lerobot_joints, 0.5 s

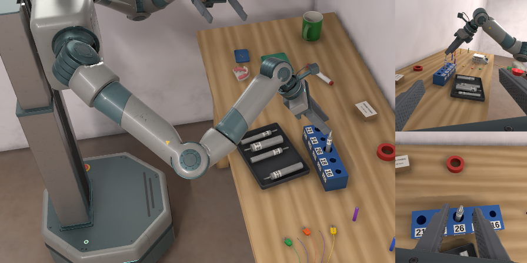R joints 55 43 -34 96 -141 91 38, 773 -407 173, 59 -12 -80, -20 -98 0, 40. L joints 28 35 -16 119 -82 56 -20, 572 82 259, 26 -96 -10, -92 -28 27, 128. Torso joints 682. Camera 280 -1505 1366, 7 69 -72, 99 -15 -5
{"right_j1.pos": 54.6, "right_j2.pos": 43.0, "right_j3.pos": -34.4, "right_j4.pos": 96.1, "right_j5.pos": -140.8, "right_j6.pos": 91.5, "right_j7.pos": 38.0, "right_grip.pos": 31, "left_j1.pos": 27.9, "left_j2.pos": 35.1, "left_j3.pos": -16.3, "left_j4.pos": 118.8, "left_j5.pos": -81.5, "left_j6.pos": 55.9, "left_j7.pos": -19.6, "left_grip.pos": 100, "t1.pos": 681.6}

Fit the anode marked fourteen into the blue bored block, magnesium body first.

{"right_j1.pos": 54.1, "right_j2.pos": 42.7, "right_j3.pos": -34.6, "right_j4.pos": 95.5, "right_j5.pos": -141.5, "right_j6.pos": 90.4, "right_j7.pos": 38.1, "right_grip.pos": 31, "left_j1.pos": 27.9, "left_j2.pos": 35.1, "left_j3.pos": -16.3, "left_j4.pos": 118.8, "left_j5.pos": -81.5, "left_j6.pos": 55.9, "left_j7.pos": -19.6, "left_grip.pos": 100, "t1.pos": 681.6}
